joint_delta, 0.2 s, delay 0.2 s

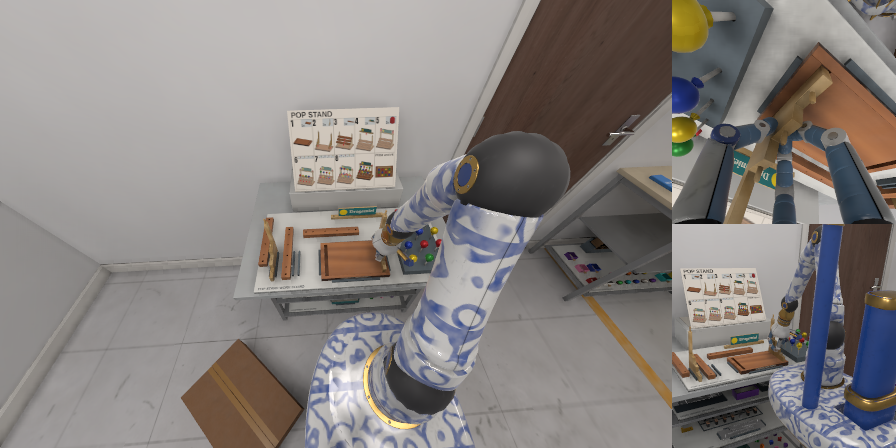R joints 24 19 18 137 -29 6 -75, 449 -42 70, 33 0 -94, -10 99 -3, 5, tips 0 -16 146, 5 6 141, -6 5 144. Torso joints 518. Base. Camera 17 146 738, 64 -4 -77, -7 -100 0

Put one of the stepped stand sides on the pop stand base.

R490518496484499524503506t501527483i485481483m510483490 B500500500
